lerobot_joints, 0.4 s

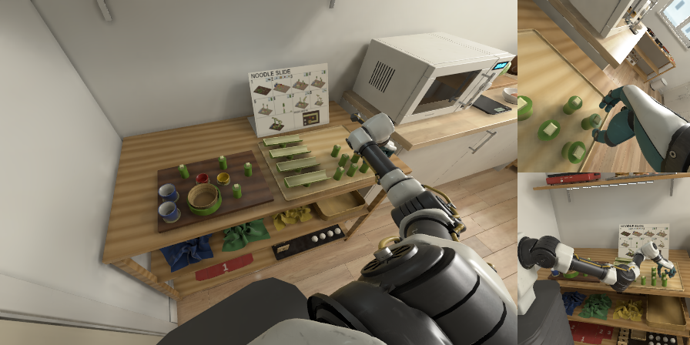R joints 13 57 68 19 -78 76, 364 -731 884, 0 0 -100, 0 -100 0, 43, tips 15 18 125, 23 76 126, 6 76 125, -10 40 66, -22 39 59. Torso joints 352. Base. Head -29 47. Camera 76 -45 1451, 57 -32 -75, -48 -88 1
{"j1.pos": 13.0, "j2.pos": 56.6, "j3.pos": 68.3, "j4.pos": 19.2, "j5.pos": -78.3, "j6.pos": 76.0, "grip.pos": 45, "thumb_x.pos": 15.0, "thumb_y.pos": 17.6, "thumb_z.pos": 124.7, "index_x.pos": 23.3, "index_y.pos": 75.7, "index_z.pos": 125.5, "middle_x.pos": 5.9, "middle_y.pos": 75.6, "middle_z.pos": 125.3, "ring_x.pos": -10.0, "ring_y.pos": 40.5, "ring_z.pos": 66.1, "little_x.pos": -21.6, "little_y.pos": 38.7, "little_z.pos": 59.4, "t1.pos": 352.0, "forward.pos": 0.0, "left.pos": 0.0, "turn_left.pos": 0.0, "pan.pos": -28.6, "tilt.pos": 46.9}

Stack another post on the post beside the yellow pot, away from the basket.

{"j1.pos": 14.3, "j2.pos": 52.8, "j3.pos": 63.2, "j4.pos": 15.5, "j5.pos": -73.8, "j6.pos": 75.5, "grip.pos": 30, "thumb_x.pos": 15.1, "thumb_y.pos": 25.1, "thumb_z.pos": 124.7, "index_x.pos": 23.3, "index_y.pos": 68.1, "index_z.pos": 125.5, "middle_x.pos": 5.9, "middle_y.pos": 68.1, "middle_z.pos": 125.3, "ring_x.pos": -10.0, "ring_y.pos": 40.4, "ring_z.pos": 66.2, "little_x.pos": -21.3, "little_y.pos": 38.7, "little_z.pos": 59.5, "t1.pos": 352.0, "forward.pos": 0.0, "left.pos": -0.1, "turn_left.pos": 0.0, "pan.pos": -28.6, "tilt.pos": 46.9}
